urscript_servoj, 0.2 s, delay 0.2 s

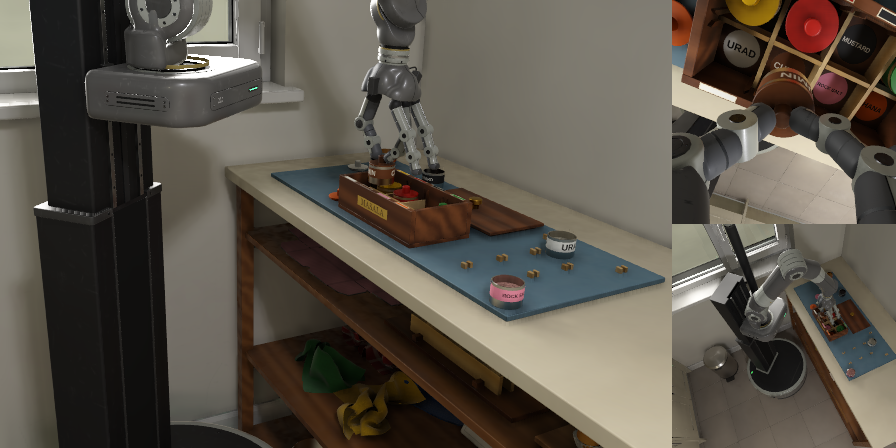R joints -14 30 31 126 -35 36 76, 361 286 153, -5 1 -100, 93 -36 -5, 9, tips 0 -18 175, 30 99 175, 0 14 177, -30 99 175. Torso joints 886. Base. Camera 737 -1137 516, -30 90 -33, 94 33 4
servoj([-0.2479, 0.5265, 0.5452, 2.2060, -0.6032, 0.6310, 1.3244])
rq_move(240)
set_thumb([0.000, -0.018, 0.175])
set_index([0.030, 0.099, 0.175])
set_middle([0.000, 0.014, 0.177])
set_ring([-0.030, 0.099, 0.175])
set_torso([0.886])
set_base([0.000, 0.000, 0.0000])

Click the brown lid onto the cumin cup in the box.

servoj([-0.3354, 0.6593, 0.4286, 2.1971, -0.6563, 0.4708, 1.4240])
rq_move(255)
set_thumb([0.000, -0.003, 0.168])
set_middle([0.000, -0.011, 0.166])
